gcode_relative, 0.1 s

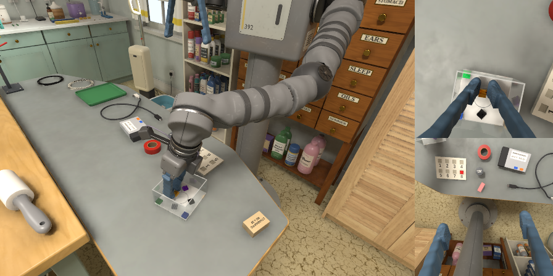R 400 -115 331, 0 0 -100, 8 -100 0, 124. L 690 56 30, 3 -26 -97, -99 -11 0, 13. Camera 976 344 495, -67 -44 -60, -56 83 3

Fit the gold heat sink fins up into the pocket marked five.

T2 G91 G1 X-7.3 Y0.4 Z16.8 A0.0 B-0.2 C-0.4 S9.6
